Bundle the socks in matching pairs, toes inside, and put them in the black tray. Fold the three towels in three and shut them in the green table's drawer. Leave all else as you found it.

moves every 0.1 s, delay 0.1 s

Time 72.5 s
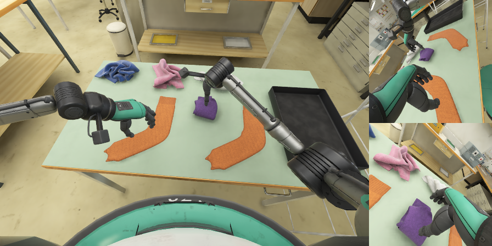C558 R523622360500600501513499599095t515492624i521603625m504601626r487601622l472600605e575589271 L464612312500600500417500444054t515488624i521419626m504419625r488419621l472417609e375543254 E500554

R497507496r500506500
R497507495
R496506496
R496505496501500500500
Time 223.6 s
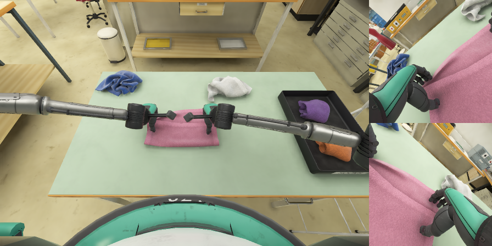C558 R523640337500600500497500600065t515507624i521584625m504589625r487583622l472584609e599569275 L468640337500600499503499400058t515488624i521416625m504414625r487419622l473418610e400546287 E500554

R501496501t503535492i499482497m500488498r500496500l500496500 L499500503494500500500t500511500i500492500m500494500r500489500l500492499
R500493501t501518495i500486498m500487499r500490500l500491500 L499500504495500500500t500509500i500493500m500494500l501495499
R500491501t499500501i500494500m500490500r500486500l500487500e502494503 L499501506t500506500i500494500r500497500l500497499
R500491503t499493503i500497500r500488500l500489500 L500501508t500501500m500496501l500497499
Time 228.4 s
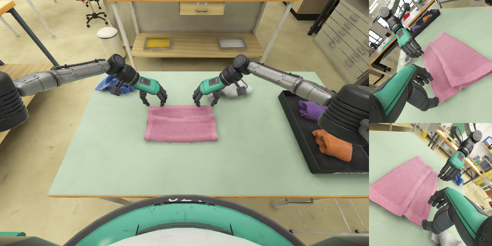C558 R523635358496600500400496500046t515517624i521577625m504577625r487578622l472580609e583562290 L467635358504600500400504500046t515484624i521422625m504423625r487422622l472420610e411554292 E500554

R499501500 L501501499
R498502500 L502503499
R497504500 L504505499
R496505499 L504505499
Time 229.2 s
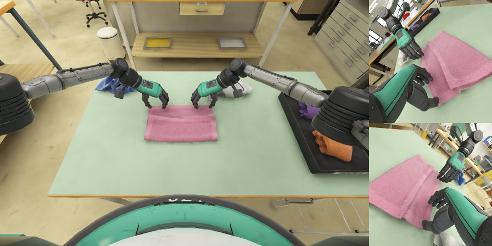C558 R521638358496600500400496501046t515517624i521577625m504577625r487578622l472580609e581563291 L469638357504600500400504500046t515484624i521422625m504423625r487422622l472420610e413555292 E500554

R500506500 L500506500
R500504500 L500504500
R500502500 L500502500
hold
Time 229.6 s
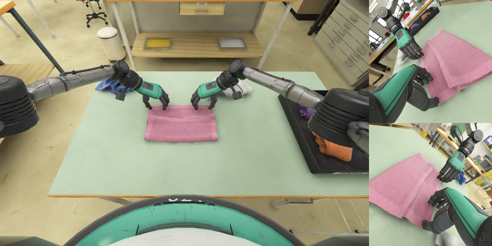C558 R521640358496600500400496501046t515517624i521577625m504577625r487578622l472580609e579564291 L469640358504600500400504500046t515484624i521422625m504423625r487422622l472420610e414557292 E500554

hold
R499501500t500504500i500495500m500495500r500494500l500495500 L501501500t500495500i500505500m500505500r500505500l500504500
R498501500 L502501500
R497501499i500495500m500495500r500494500l500495500 L503501500500500499500i500505500m500505500r500506500
R496501499t500504500i500495500m500495500r500494500l500495500 L503501500t500496500i500505500m500505500r500506500l500504500
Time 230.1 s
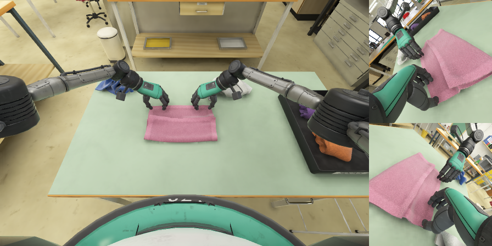C558 R521640358496600500400496501040t515519624i521573625m504574625r487573622l472576609e579564291 L470640358504600500400504500039t515481624i521426625m504427625r487426622l472424610e414557292 E500554

R496502500500499501500i500495500m500495500r500494500l500495500e498498502 L503501500t500496500i500505500m500505500r500506500
R497501500t500504500i500495500m500495500r500494500l500495500e497498502 L503502500i500505500m500505500r500506500l500504500
R497501500500500501500t500504500i500495500m500495500r500494499l500495500e498500501 L503502500500500499500t501496500i500505500m500506500r500506500l500505500
Rt500504500i500495500m500495500r500494500l501495500 L502501500t501496500i500505500m500506500r500506500
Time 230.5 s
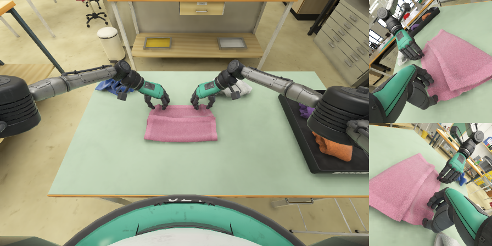C558 R519640358496600500400496500031t515522624i521568625m504568625r487566622l472570609e579564291 L471640358505600500400505500031t514478624i521432625m504432626r487433622l472428610e415557292 E500554

R497502499500500501500t500504500i500495500m500495500r500494500l501494500 L502502499500500499500t501496500i500505500m500506500r500506500l500505500
R497502500500500502500t500504500i500495500m500495500r500495500l500495500 L503502499500500499500t500495500i500505500m500506500r500506500l500506500
R497502500t500504500i500495500m500494500r500494500l500495500 L503502500499500498500t500495500i500506500m500506499r500506500l500506500
R498502500499500502500t500505500i500495500m500494500r500494500l500495500 L503502500499500498500t500495500i500506500m500506499r500506500l500506500
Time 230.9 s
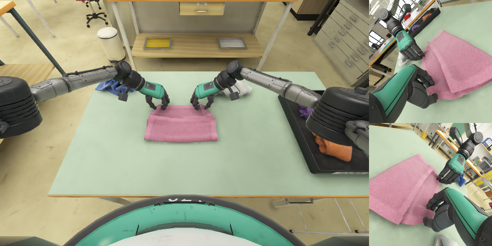C558 R518640358494600500400494500022t515525624i521562626m504562626r487559622l472563609e578564291 L472640358506600501400506500020t515473624i521438626m504439626r487441622l472435610e415558293 E500554

R497502499t500505500i500494500m500494500r500494500l500495500 L502502500500500498500t500495500i500506500m500506500r500506499l500506500
R497502499500500502500t500505500i500494500m500494499r500494500l500495500 L503502500500500498500t500495500i500506500m500505500r500506499l501506500
R497502500t500505500i500494499m500494499r500494500l500495500 L502502500t500494500i500507500m500506500r500506500l501506500
R498502500t500505500i500494499m500494499r500494500l500494500 L503502499t500493500i500507499m500507499r500505500l500506500
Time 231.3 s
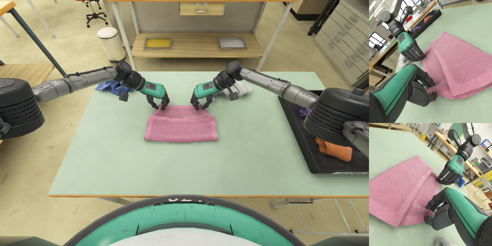C558 R517640358492600500400492500011t515530624i521555626m504556626r487551622l472557609e578565291 L474640358509600500400509500009t514469625i521444626m504445626r487449621l472442610e416559292 E500554

R497502500t500506500i500494500m500494500l500494500 L503502499t501494500i500508498m500507499l500506500
R497503500t500507500m500494500l500495500 L503503500t501496499i500505498m500505499l500506499
R498503500t500503499i500495499m500494499 Lt502481494i499511496m501506497
Rt501513497i499495498m500496498 Lt504466485i497519491m501510494
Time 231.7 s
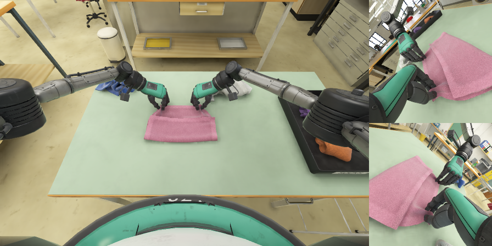C558 R516640359491600500400491500005t515531626i521551626m504550626r487547622l472550610e577565292 L475640358509600500400509500004t514468625i522449626m504449626r487453621l472450609e416559293 E500554

Rt503529490i498487495m501492496 Lt506456477i497525488m501512493
Rt505542480i497481490m501489493 Li496523488
Rt506543477i498478489m501488493
Rt506543477 Lt506457477i497524487m503511494
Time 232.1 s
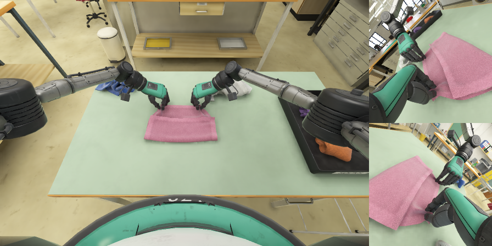C558 R516640359491600500400491500000t516534625i521549625m507550626r487547622l472549609e577565292 L475640358509600500400509500000t515466625i521450626m502451625r487453621l472451609e416559293 E500554

hold
hold
Ri497477488 Lm499512493
hold
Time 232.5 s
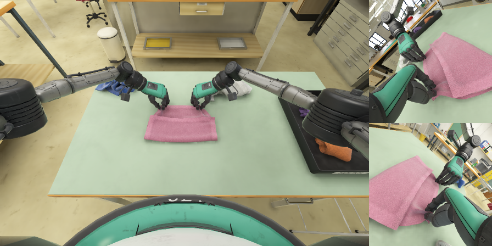C558 R516640358491600500400491500000t515535625i521550625m506550626r487547622l472549609e577565291 L475640358509600500400509500000t515465625i522450626m507451625r487453621l472451609e416559293 E500554

hold
Lm503511494
R500501499 L499500499
R500495498 L500494499
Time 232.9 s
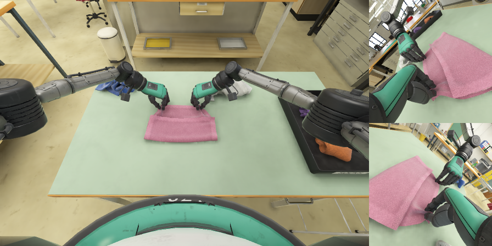C558 R516640358491600500400491500000t516535625i522549625m506550626r487547622l472549609e577565291 L475640358509600500400509500000t515465625i521449626m505451625r487453621l472451609e416559293 E500554

R500487497499500499500 L500487497500500501500
R500479496500500498500 L500479496500500502500e488483501
R500473494500500497500 L500474494500500503500
R500470491 L501470491
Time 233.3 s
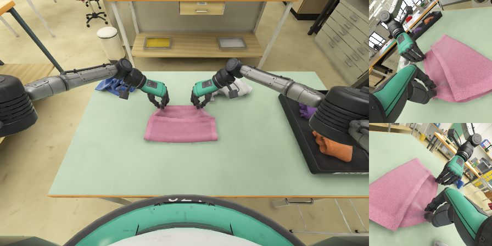C558 R516634357493600500400493500000t516535625i522549625m506550626r487547622l472549609e582561291 L475634356507600500400507500000t516465625i522450626m508451625r487453621l472451609e411553292 E500554

R500469489500500499500 L501470488
R500470487e520483497 L500470487
R500470485 L500470485
R500471482 L500471483e482480492
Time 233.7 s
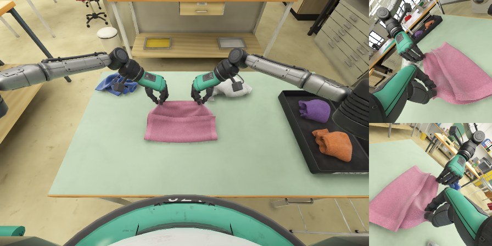C558 R516622352495600501400495500000t516535625i522549625m506550626r487546622l472549609e591555289 L475622352505600501400505500000t516465625i522450626m508451625r487453621l472451609e403546289 E500554

R500473480 L500472481
R500474479 L500474479
R500474479 L500475478
R500476477 L500476476
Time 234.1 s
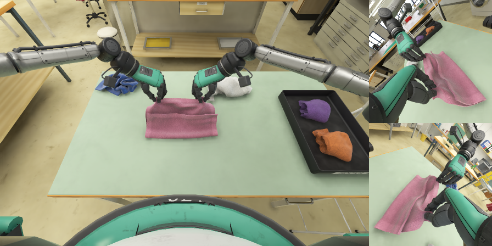C558 R515610344495600501400495500000t516535625i522549625m506550626r487546622l472549609e599550285 L475610343506600501400506500000t516465625i521450626m508451625r487453621l472451609e395538285 E500554

R500478475 L500478475
R500480473 L501480473
R500481472e515488489 L501481473
R500481472 L501481472
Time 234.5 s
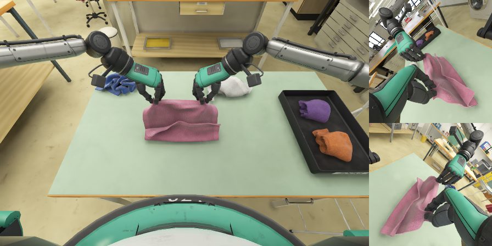C558 R516601333495600501400495500000t516535625i522549625m506550626r487546622l472549609e606546280 L475601333505600501400505500000t516465625i521450626m508451625r487453621l472451609e389534278 E500554

R500481473 L500480473e489489486
R500479474 L500479474e490489486
R500477476 L500477476e489490485
R500476478 L500476477e492492487
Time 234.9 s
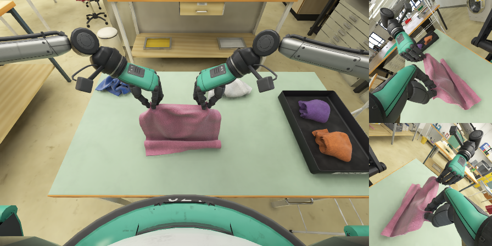C558 R515593323494600501400494500000t516535625i522549625m506550626r487546622l472549609e611542276 L475593322505600501400505500000t516465625i521450626m508451625r487453621l472451609e384530272 E500554

R500475480 L500475480
R500473484 L501473484
R500479485 L501478486
R500481489 L500481489
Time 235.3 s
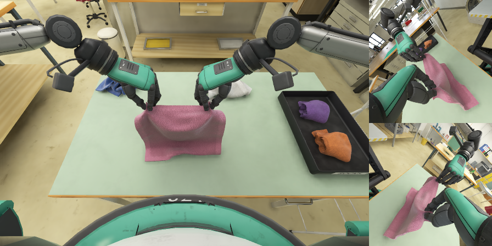C558 R516583315494600501400494500000t516535625i522549625m506550626r487546622l472549609e614538273 L475583314505600501400505500000t516465625i521450626m508451625r487453621l472451609e381528267 E500554

R500485493 L500486492
R500492497 L500492496
R500498499499500499500
L500500500499500500500
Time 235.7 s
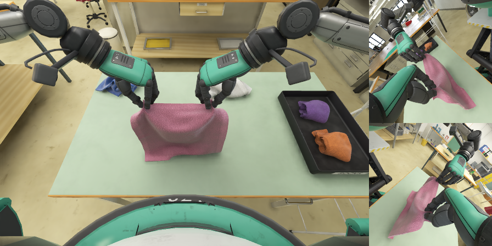C558 R516578312495600500400495500000t516535625i522549625m506550626r487546622l472549609e614537272 L475578311505600501400505500000t516465625i521450626m508451625r487453621l472451609e380527265 E500554

R500500500
hold
hold
hold
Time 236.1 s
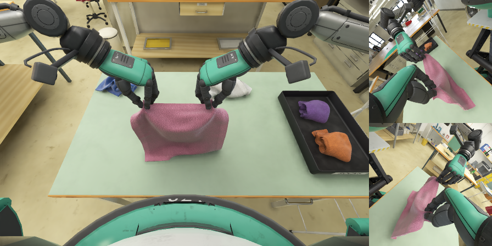C558 R516578312495600500400495500000t516535625i522549625m506550626r487546622l472549609e614537272 L475578311505600500400505500000t516465625i521450626m508451625r487453621l472451609e380527266 E500554

hold
hold
hold
hold
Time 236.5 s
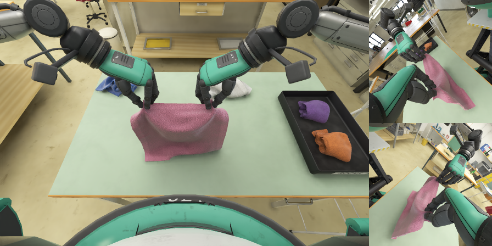C558 R516578312495600500400495500000t516535625i522549625m506550626r487546622l472549609e614537272 L475578311505600500400505500000t516465625i522450626m508451625r487453621l472451609e380527266 E500554

L500499500
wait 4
R500494498 L500494498
R500488496 L500488496
R500483493 L500483493
R500481490 L500481490
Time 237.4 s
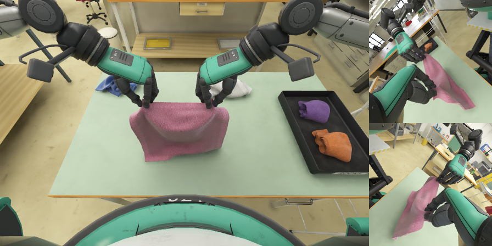C558 R516575311495600500400495500000t516535625i522549625m506550626r487546622l472549609e614536272 L475575310505600500400505500000t516465625i522450626m508451625r487453621l472451609e380526264 E500554

R500479486 L500479486
R500479483 L501479482
R500483478 L500483478
R500488475 L500487475
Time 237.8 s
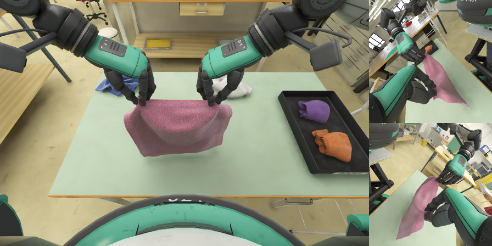C558 R516567305495600500400495500000t516535625i522549625m506550626r487546622l472549609e616533270 L475567304505600500400505500000t516465625i522450626m508451625r487453621l472451609e378525260 E500554

R500491475 L500491475
R500494477 L500494477
R500496481 L500497481
R500499485 L501498486
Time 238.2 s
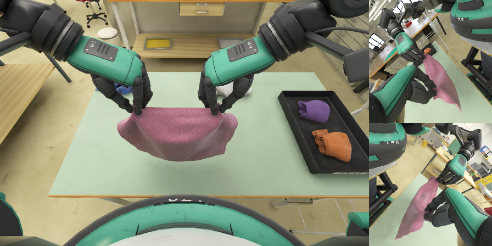C558 R516564295495600500400495500000t516535625i522549625m506550626r487546622l472549609e618532266 L475564294505600500400505500000t516465625i522450626m508451625r487453621l472451609e375525255 E500554

R500500492 L501499492
R500500497
hold
hold
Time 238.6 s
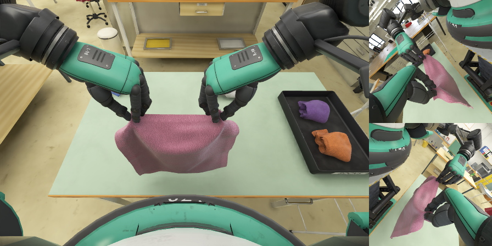C558 R515564292495600500400495500000t516535625i522549625m506550626r487546622l472549609e619532265 L475564291505600500400505500000t516465625i522450626m508451625r487453621l472451609e375526254 E500554

hold
hold
hold
hold
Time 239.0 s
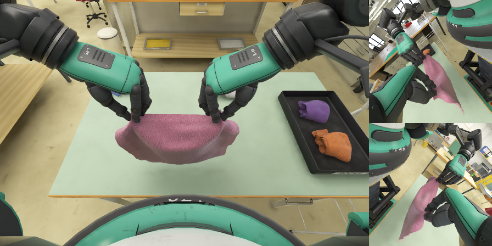C558 R515564292495600500400495500000t516535625i522549625m506550626r487546622l472549609e619532265 L475564291505600500400505500000t516465625i522450626m508452625r487453621l472451609e375526254 E500554

hold
hold
hold
hold
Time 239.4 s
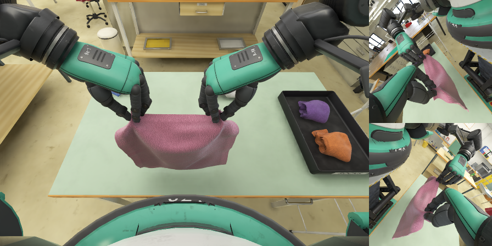C558 R515564292495600500400495500000t516535625i522549625m506550626r487546622l472549609e619532265 L475564291505600500400505500000t516465625i522450626m508452625r487453621l472451609e375526254 E500554

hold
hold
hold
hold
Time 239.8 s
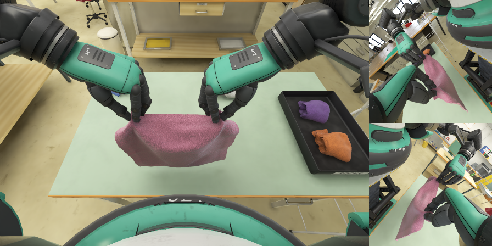C558 R515564292495600500400495500000t516535625i522549625m506550626r487546622l472549609e619532265 L475564291505600500400505500000t516465625i522450626m508452625r487453621l472451609e375526254 E500554

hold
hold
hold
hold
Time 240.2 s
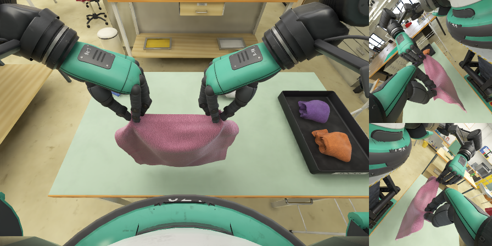C558 R515564292495600500400495500000t516535625i522549625m506550626r487546622l472549609e619532265 L475564291505600500400505500000t516465625i522450626m508452625r487453621l472451609e375526254 E500554

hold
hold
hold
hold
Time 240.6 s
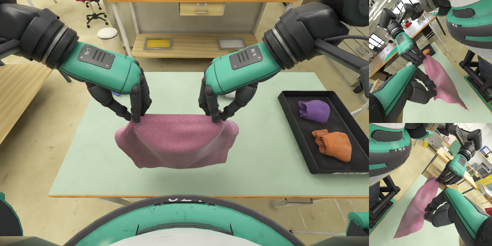C558 R515564292495600500400495500000t516535625i522549625m506550626r487546622l472549609e619532265 L475564291505600500400505500000t516465625i522450626m508452625r487453621l472451609e375526254 E500554

R500503506 L499503506
R500507512 L499507512e503498505
R500511518e496501506 L500511517e505497508
R501513521 L500514521
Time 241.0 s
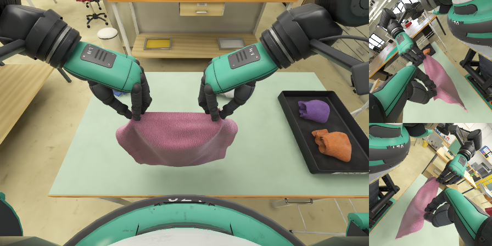C558 R515565295495600500400495500000t516535625i522549625m506550626r487546622l472549609e618532267 L475565294505600500400505500000t516465625i522450626m508452625r487453621l472451609e376524256 E500554

R500514524 L500515524
R500518525 L500518526
R500519527 L500519527
R500519527 L499519527
